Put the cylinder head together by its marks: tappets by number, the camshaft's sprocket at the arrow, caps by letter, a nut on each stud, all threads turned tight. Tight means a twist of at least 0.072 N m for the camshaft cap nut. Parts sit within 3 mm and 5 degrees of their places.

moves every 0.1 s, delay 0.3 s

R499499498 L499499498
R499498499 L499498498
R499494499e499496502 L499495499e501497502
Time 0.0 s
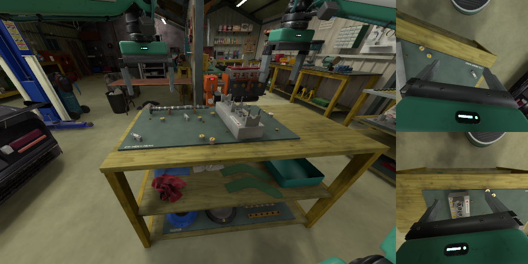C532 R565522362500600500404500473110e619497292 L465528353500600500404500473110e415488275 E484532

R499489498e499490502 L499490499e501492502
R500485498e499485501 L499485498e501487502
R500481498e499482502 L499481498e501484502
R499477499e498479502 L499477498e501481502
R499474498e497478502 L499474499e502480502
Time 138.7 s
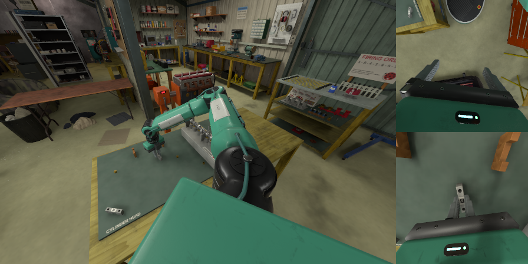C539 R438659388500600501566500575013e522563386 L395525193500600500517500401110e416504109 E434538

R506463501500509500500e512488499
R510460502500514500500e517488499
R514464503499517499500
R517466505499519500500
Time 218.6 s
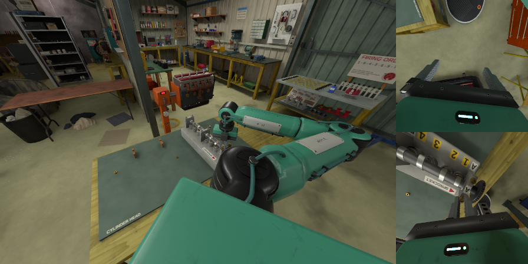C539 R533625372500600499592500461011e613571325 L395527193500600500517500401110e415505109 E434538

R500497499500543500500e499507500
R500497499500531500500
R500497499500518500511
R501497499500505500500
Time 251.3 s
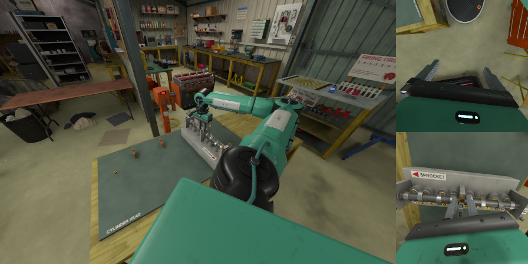C539 R507625410500600500416501555022e587566362 L395526193500600500517500401110e416505109 E434538

R501499499500455500500
R501499499500468500478
R500498498500483500500
R500497499
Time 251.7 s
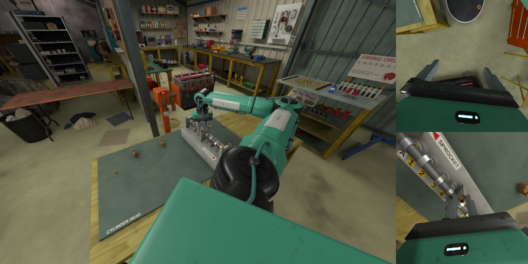C539 R507625410500600499403500475022e586566362 L395526193500600500517500401110e416505109 E434538

hold
R500497499501500500500
hold
hold
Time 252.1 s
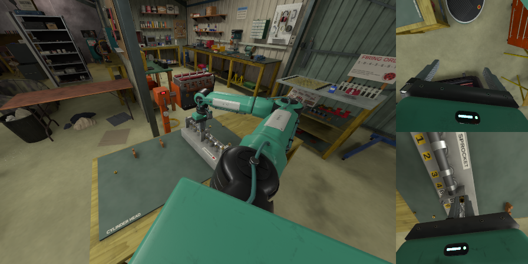C539 R507625410500600499415500447012e586566362 L395526193500600500517500401110e416505109 E434538

R500497499500516500500
R500497499500532500500e500502500
R500497499500545500500
R500497499500554500500e500502500
R500497499500557500500
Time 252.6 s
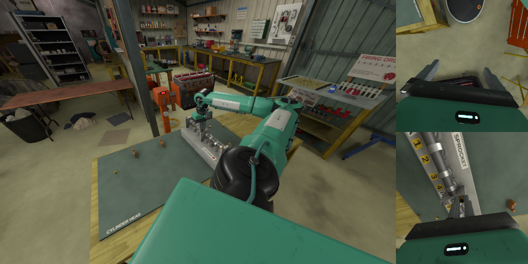C539 R507625410500600499408500460011e586566362 L395526193500600500517500401110e416505109 E434538

R500497499501557500500e500501500
R500497499501558500500
R500497499500558500500e500502500
R500497499500558500500
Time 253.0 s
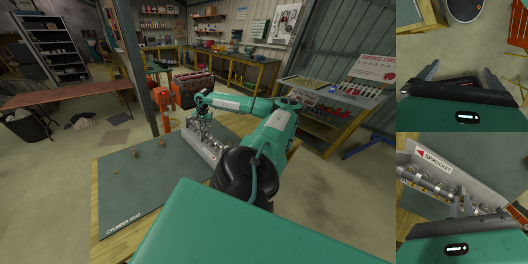C539 R507626410500600499403500524011e586566362 L395527193500600500517500401110e416505109 E434538

R500497499500558500500e500502500
R500497499500558500500
R500497499500559500500e500501500
R500497499500558500500
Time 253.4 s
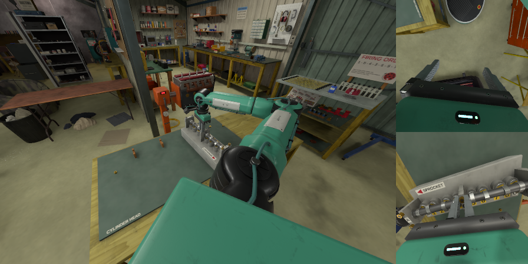C539 R507626410500600499461501592011e586567362 L395526193500600500517500401110e416505109 E434538

R500497499500557500500e498504501
R500497499500558500500
R500497499500558500500
R500497499500558500500e500501500
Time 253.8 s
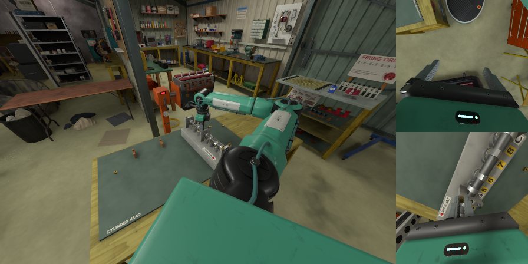C539 R507626410500600499543501590011e586567362 L395526193500600500517500401110e416505109 E434538

R500497499500558500500
R500497499500557499500e499501501
R500496499500558499500
R500496499500558500500e500502500
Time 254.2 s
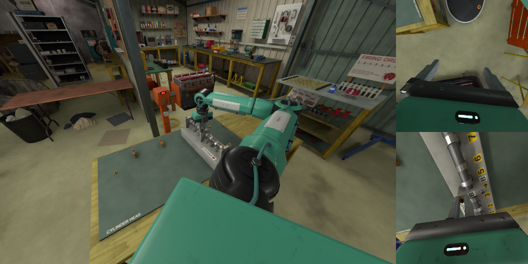C539 R507626410500600499592501538011e587568362 L395527193500600500517500401110e416505109 E434538

R500496499501557500500e498503501
R500496499501557500500e498503501
R500496499500557500500e500501500
R500496499500552500500e499500501
